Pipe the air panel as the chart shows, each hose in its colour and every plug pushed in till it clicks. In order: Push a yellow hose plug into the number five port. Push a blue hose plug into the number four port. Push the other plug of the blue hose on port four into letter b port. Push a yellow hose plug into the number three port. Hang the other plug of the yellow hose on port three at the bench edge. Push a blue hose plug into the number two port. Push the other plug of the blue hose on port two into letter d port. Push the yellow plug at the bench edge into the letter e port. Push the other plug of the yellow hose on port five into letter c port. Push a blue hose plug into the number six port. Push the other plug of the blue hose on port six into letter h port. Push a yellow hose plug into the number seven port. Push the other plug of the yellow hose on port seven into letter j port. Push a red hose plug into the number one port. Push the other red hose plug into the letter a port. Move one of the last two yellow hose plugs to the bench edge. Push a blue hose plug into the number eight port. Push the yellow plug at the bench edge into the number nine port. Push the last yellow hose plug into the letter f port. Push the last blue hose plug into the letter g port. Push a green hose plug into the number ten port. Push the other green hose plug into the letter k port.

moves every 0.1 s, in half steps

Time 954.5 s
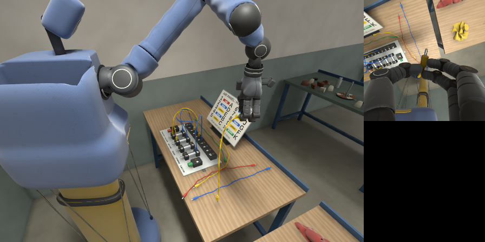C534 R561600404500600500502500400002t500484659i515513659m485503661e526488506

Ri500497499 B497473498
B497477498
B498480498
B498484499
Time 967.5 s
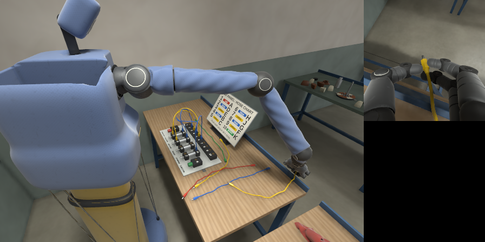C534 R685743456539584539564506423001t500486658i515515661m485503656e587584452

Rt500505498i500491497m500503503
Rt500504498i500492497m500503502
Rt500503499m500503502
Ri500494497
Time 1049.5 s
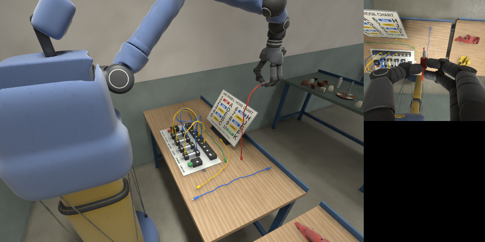C534 R599590461501600500540500408004t500484658i515512660m485509661e504481519

hold
B501499502
B507498507
B517497517
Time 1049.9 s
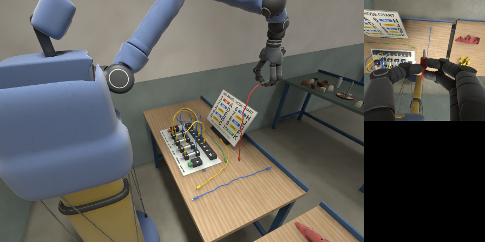C534 R599590462501600500540500408004t500484658i515512660m485509661e503481521

B527495527
B536494537
B544493545
B552492552
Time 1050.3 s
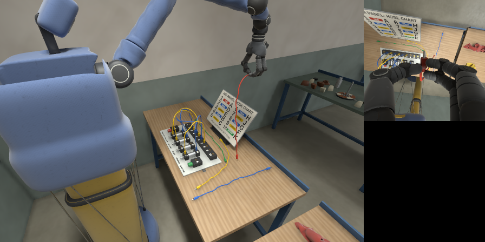C534 R593590493500600501548500412004t500484658i515512660m485509661e489481548

B557491557
R497496494 B560491561
B562490563
B562490562
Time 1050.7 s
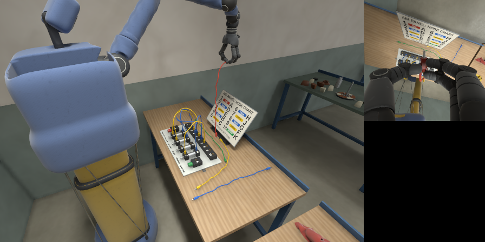C534 R570590560500600500563500423004t500484658i515512660m485509661e462481589

B559491560
B555492556
B550492551
B542493543
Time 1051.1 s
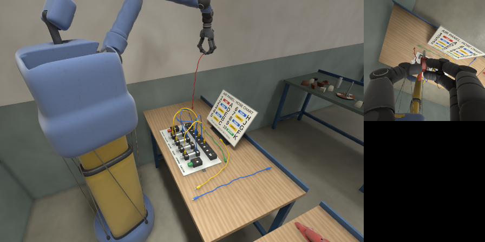C534 R540590614501600500575499434004t500484658i515512660m485509661e429481624

B533494534
B523496524
B513498513
hold
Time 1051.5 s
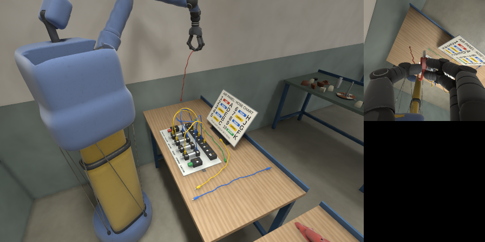C534 R524590635501600500580499439004t500484658i515512660m485509661e413481638

hold
hold
hold
hold
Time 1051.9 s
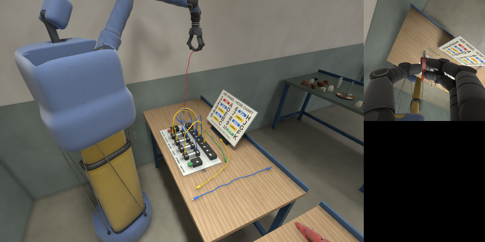C534 R524590635500600501580500440004t500484658i515512660m485509661e412481639

hold
hold
hold
hold
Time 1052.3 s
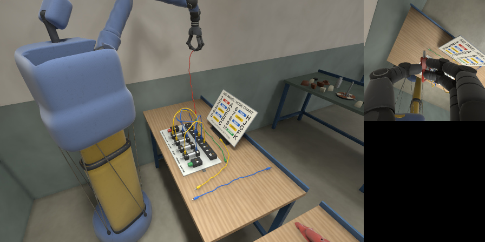C534 R524590636500600500580500440004t500484658i515512660m485509661e412481638

R487504494
R470510495500502500500
R449520497500510500500
R436528498500516500500
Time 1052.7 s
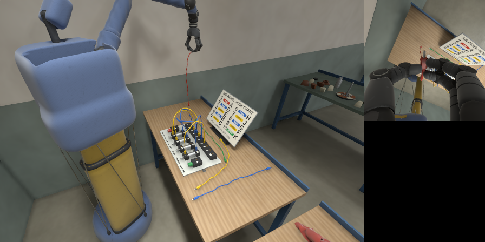C534 R519593635500600501578500437004t500484658i515512660m485509661e407482641

R427540495500524500500
R423550497500530500500
R426560498501536502500e458520530
R434568497499538503500
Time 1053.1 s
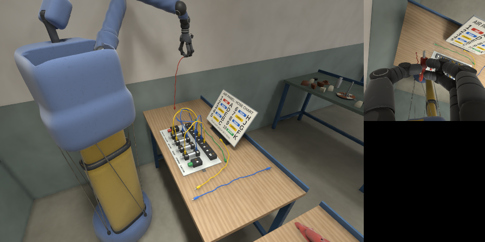C534 R503603635501600501563500423004t500484658i515512660m485509661e395484646

R447578498499536503500
R461582501500534500500
R479578502500526500500
R492566501500518500500e524534523
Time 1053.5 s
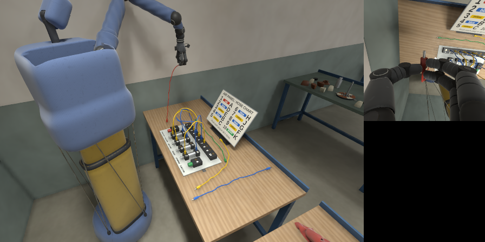C534 R495618636500600500545500411004t500484658i515512660m485509661e393488650

R502550499500510500500e528532521
R504534498
R503516497
hold
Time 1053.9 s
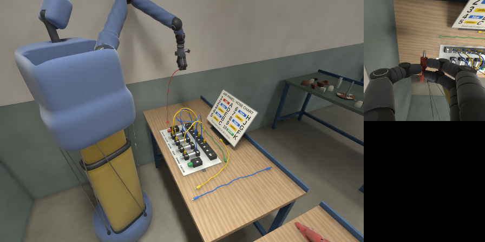C534 R495629637500600500539500408004t500484658i515512660m485508661e396492653

hold
hold
R501496497
B498494500
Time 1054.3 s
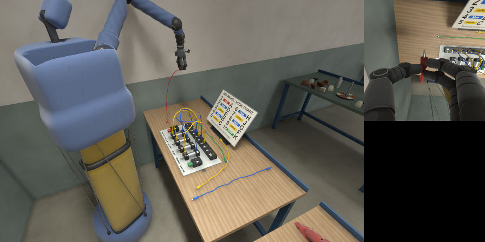C534 R495629636500600500539500408004t500484658i515512660m485508661e396492653

B494486501
B490477502
B487472501
B487471501
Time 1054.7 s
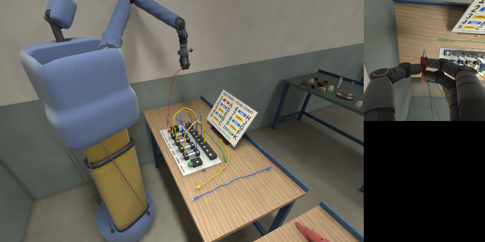C534 R503629641500600500540500408004t500484658i515512660m485508661e405493657

B489475501
B492483501
hold
hold
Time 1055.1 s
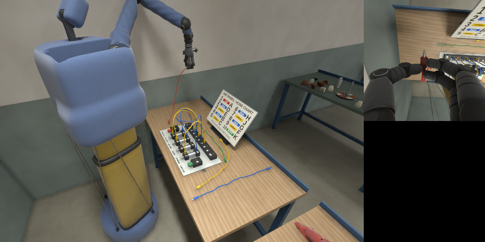C534 R511629645500600500540500408004t500484658i515512660m485508661e410492660

hold
hold
hold
hold
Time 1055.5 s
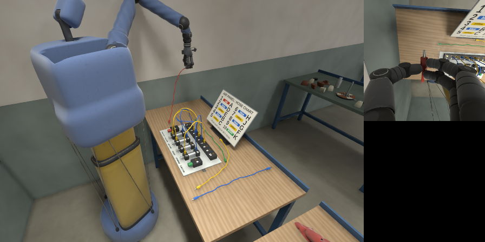C534 R509628644500600500540500408004t500484658i515512660m485508661e411492660

hold
hold
hold
R511508500
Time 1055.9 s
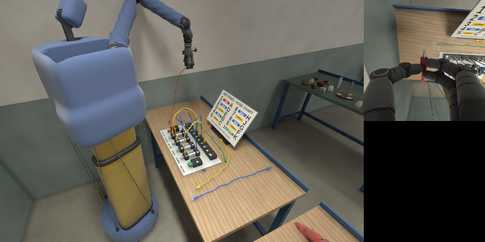C534 R510629644500600500540500408004t500484658i515512660m485508661e410492660

R529526508
R547548516
R559562519
R570576524e586560515
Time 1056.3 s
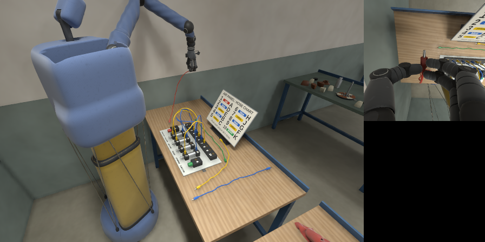C534 R518638648500600500540500408004t500484658i515512660m485508661e421498662

R575586526e592572515
R578594527e597578511
R578596527e597580506
R578596527e595586505
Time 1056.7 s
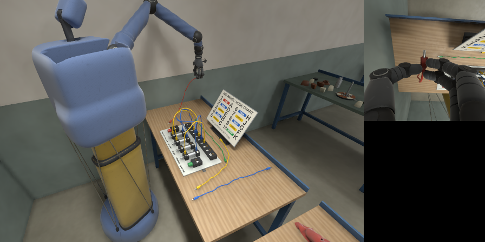C534 R534657654499600499540500408004t500484658i515512660m485508661e440512664

R576598528
R573602527
R573602527
R572602525
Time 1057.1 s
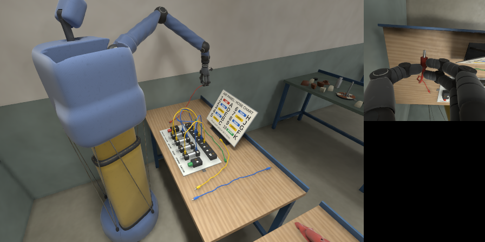C534 R550679661499600499540500408004t500484658i515512660m485508661e457529663

R571602526
R571604526
R569604526
R569606526
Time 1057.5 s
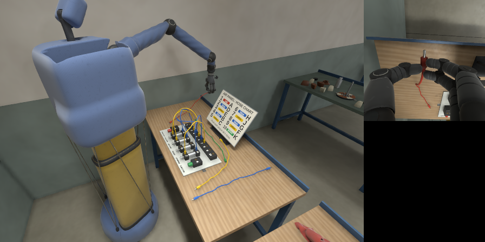C534 R563698666499600499540500408004t500484658i515512660m485508661e473551660

R566604525
R563598524
R559590524
R554580522
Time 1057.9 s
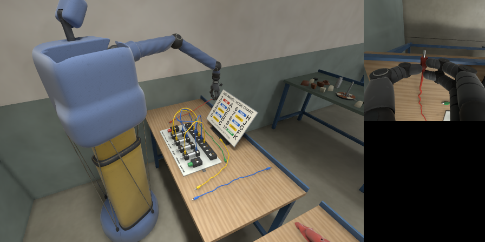C534 R578722672499600499540499408004t500484658i515512660m485508661e484578653

R547570520
R539554517
R530538512
R517518506
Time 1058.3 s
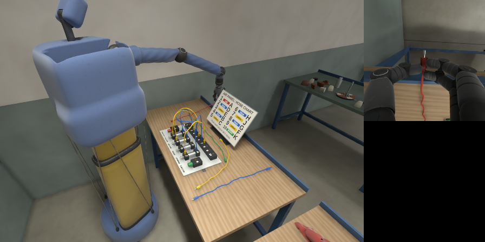C534 R587735677499600499540499408004t500484658i515512660m485508661e492601642

R504504499
hold
hold
R491496499502500499500
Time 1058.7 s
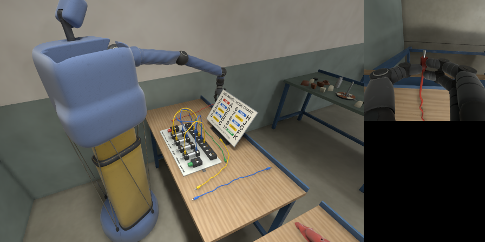C534 R589736676500600500539500408004t500484658i515512660m485508661e494604639

hold
hold
Rt500508496i500494497m500494496
Rt500500498i500502498m500503498
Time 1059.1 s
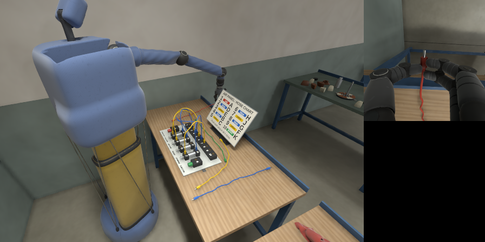C534 R589736677500600500539500408004t500484658i515512660m485509661e494604639

Rt500492501i500510499m500514499
Rt500489501i500513500m500516500
Rt500490501i500511501m500514501
Rt500495500
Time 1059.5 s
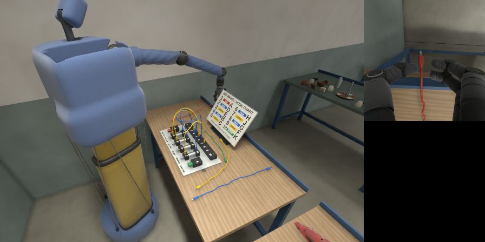C534 R589736677500600500539500408029t500474659i515525660m485524660e494604639

Rm500503500
hold
hold
hold
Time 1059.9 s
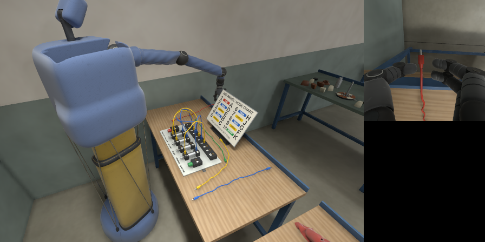C534 R589736677500600500539500408031t500472659i515526660m485526660e494604639

hold
hold
hold
hold
hold
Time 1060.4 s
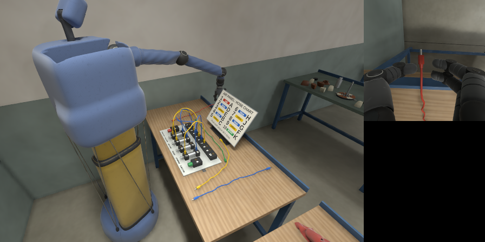C534 R589736677500600500539500408031t500472659i515526660m485526660e494604639

hold
R490490496
R491478495
R491464488
R489456477
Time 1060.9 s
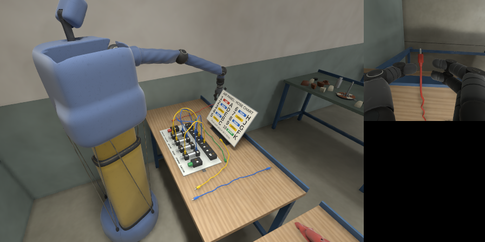C534 R589733676500600501539501408031t500472659i515526660m485526660e493601641

R485460463
R482468454
R480480454
R483488464
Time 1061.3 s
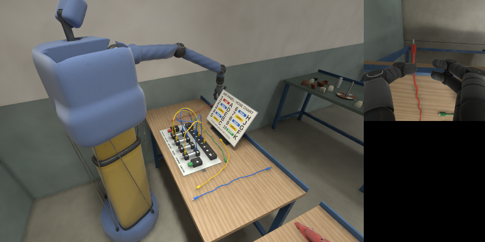C534 R587727668500600501540501408031t500473659i515526660m485526660e489590648

R489494477
hold
hold
hold
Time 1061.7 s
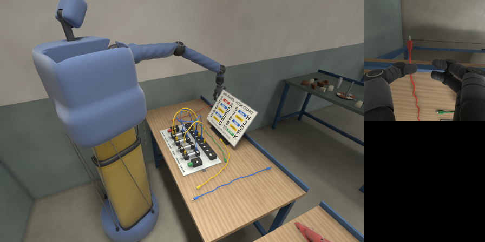C534 R586727665500600501539501408031t500473659i515526660m485526660e488588649

hold
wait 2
R494494500
hold
hold
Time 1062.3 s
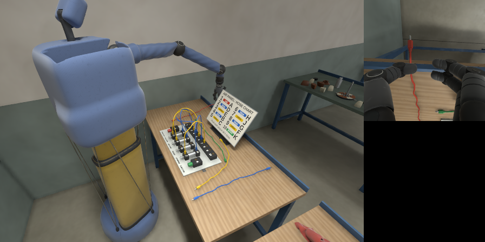C534 R585726665500600501539501408031t500473659i515526660m485526660e488587649

hold
hold
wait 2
R503500514500500494500
R512502530501500487500
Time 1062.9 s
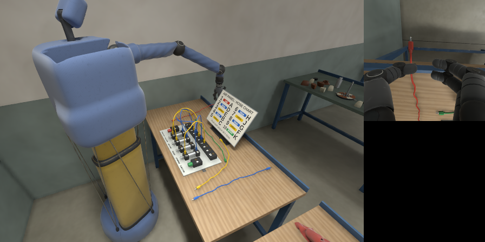C534 R586727667502600500540500408031t500473659i515526660m485526660e487587649

R513502538502498478500
R508504531503498469500
R505502528500498463500
R504504526500498461500e475460525
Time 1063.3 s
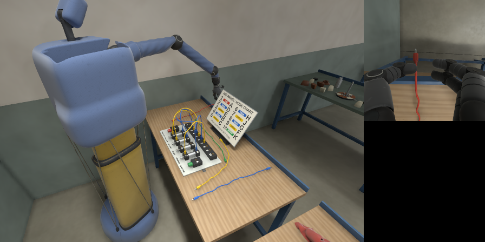C534 R589729674522597502540493409031t500473659i515526660m485526660e483576654

R506510530502498456500e473480524
R508518536501498448500e477500522
R503524533500498451500e487516511
R497530520499498466500
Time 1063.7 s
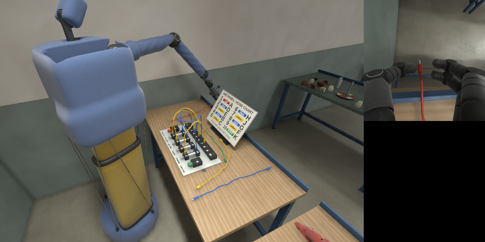C534 R592732680548588503537483409031t500473659i515526660m485526660e478572658

R492530507501498480500
R494516502
R497502499500500496500
hold
